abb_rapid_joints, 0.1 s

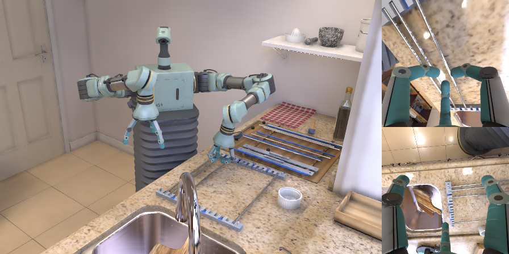R joints 108 29 -85 78 -127 135 89, 548 -178 491, 0 1 -100, -5 100 1, 142, tips 0 -82 147, 71 41 147, -71 41 147. L joints 105 33 -110 96 -93 88 79, 494 140 320, -13 -15 -98, 65 73 -20, 23, tips 0 19 132, 17 -10 132, -17 -10 132. Torso joints 371. Base. Camera 1805 -366 1128, -87 25 -42, 27 96 2
T_ROB_R: MoveAbsJ [108.5,29.1,-84.7,78.4,-127.2,135.4,88.5], vmax, fine, tool0;
T_ROB_R: g_MoveTo 142.1;
T_ROB_R: Set_thumb [0.0,-81.8,146.7];
T_ROB_R: Set_index [70.7,40.8,146.7];
T_ROB_R: Set_middle [-70.7,40.8,146.7];
T_ROB_L: MoveAbsJ [105.4,33.4,-110.3,95.7,-92.8,87.8,78.7], vmax, fine, tool0;
T_ROB_L: g_MoveTo 22.7;
T_ROB_L: Set_thumb [0.0,19.1,132.3];
T_ROB_L: Set_index [17.0,-10.0,132.3];
T_ROB_L: Set_middle [-16.6,-9.6,132.5];
Set_torso [370.5];
Set_base [0.0,0.0,0.0];

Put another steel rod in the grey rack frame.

T_ROB_R: MoveAbsJ [108.5,29.1,-84.8,78.4,-127.3,135.4,88.5], vmax, fine, tool0;
T_ROB_L: MoveAbsJ [106.8,47.2,-111.1,104.4,-94.1,86.6,84.3], vmax, fine, tool0;
T_ROB_L: g_MoveTo 23.2;
T_ROB_L: Set_thumb [0.0,19.0,132.3];
T_ROB_L: Set_index [17.2,-9.9,132.2];
T_ROB_L: Set_middle [-16.1,-9.0,132.5];
Set_base [0.0,0.2,0.0];
